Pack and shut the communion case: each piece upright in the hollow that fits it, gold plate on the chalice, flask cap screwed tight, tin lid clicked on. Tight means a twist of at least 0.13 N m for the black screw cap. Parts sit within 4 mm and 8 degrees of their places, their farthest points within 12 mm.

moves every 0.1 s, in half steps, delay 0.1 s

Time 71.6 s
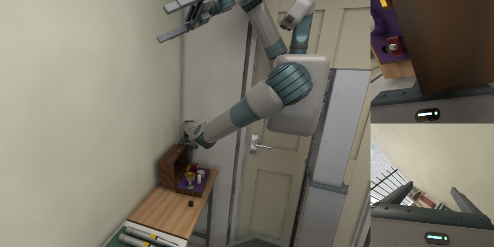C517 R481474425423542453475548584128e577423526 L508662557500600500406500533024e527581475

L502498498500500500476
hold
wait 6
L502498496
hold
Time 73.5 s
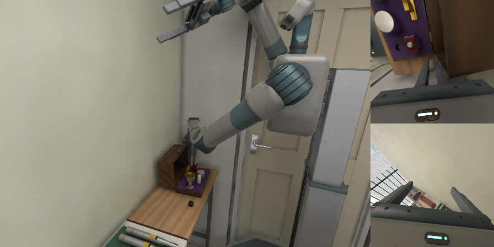C517 R481474425423542453474548584128e577423526 L519656553499600501406499533018e527589467

L575484439498538498500
L544488444498546498500
L522490449498550498500
L510490452498552500500
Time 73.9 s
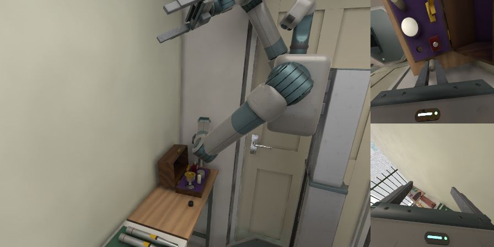C517 R481474425423542453474548584128e577423526 L531653544499600501414499551018e525592459

L508490454498552500500
L508490454500552500500
L508492454500552500500
L506492456500550498500
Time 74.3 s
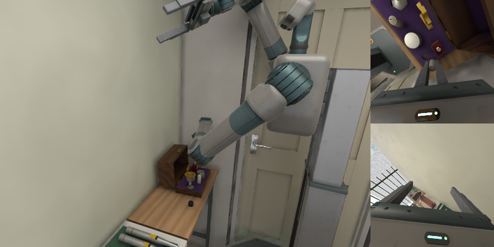C517 R481474425423542453474548584128e577423526 L532652537499600500432499573018e519592452

L506504462498544498500
L503514470498534500500
L505516482
L502510490500510500500
